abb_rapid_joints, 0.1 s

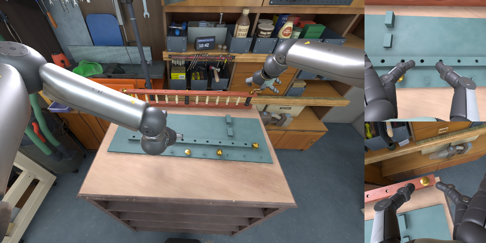R joints 104 32 -121 63 -46 -6 -135, 825 -338 179, 60 -13 -79, -18 -98 2, 40, tips 0 -29 145, 23 102 129, 0 28 147, -23 99 132. L joints 101 22 -120 123 -63 -48 -89, 548 80 106, 68 -7 -73, -10 -100 0, 39, tips 0 29 145, 23 -103 129, 0 -28 147, -23 -103 129. Torso joints 882. Base. Head 3 48. Camera 136 3 647, 67 3 -74, 5 -100 0
T_ROB_R: MoveAbsJ [103.6,31.6,-121.4,62.8,-46.3,-6.2,-134.9], vmax, fine, tool0;
T_ROB_R: g_MoveTo 40.0;
T_ROB_R: Set_thumb [0.0,-29.4,145.0];
T_ROB_R: Set_index [23.0,102.4,129.4];
T_ROB_R: Set_middle [0.0,28.2,146.7];
T_ROB_R: Set_ring [-23.0,99.3,132.1];
T_ROB_L: MoveAbsJ [101.3,22.4,-120.4,123.0,-63.5,-48.3,-88.7], vmax, fine, tool0;
T_ROB_L: g_MoveTo 39.2;
T_ROB_L: Set_thumb [0.0,29.3,145.2];
T_ROB_L: Set_index [23.0,-102.6,129.2];
T_ROB_L: Set_middle [0.0,-27.6,147.1];
T_ROB_L: Set_ring [-23.0,-102.6,129.1];
Set_torso [881.9];
Set_base [0.0,0.0,0.0];
Set_head [2.9,47.7];

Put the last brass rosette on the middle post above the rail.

T_ROB_R: MoveAbsJ [104.1,31.7,-121.3,63.1,-46.8,-6.1,-134.8], vmax, fine, tool0;
T_ROB_R: g_MoveTo 40.6;
T_ROB_R: Set_thumb [0.0,-29.8,145.0];
T_ROB_R: Set_index [23.0,102.5,129.7];
T_ROB_R: Set_middle [0.0,28.7,147.1];
T_ROB_R: Set_ring [-23.0,102.3,130.1];
T_ROB_L: MoveAbsJ [98.9,13.3,-119.9,124.5,-71.8,-51.1,-76.2], vmax, fine, tool0;
T_ROB_L: g_MoveTo 39.4;
T_ROB_L: Set_thumb [0.0,28.9,145.1];
T_ROB_L: Set_index [23.0,-102.6,129.3];
T_ROB_L: Set_middle [0.0,-27.7,147.0];
T_ROB_L: Set_ring [-23.0,-103.0,128.6];
Set_base [0.1,0.1,0.0];
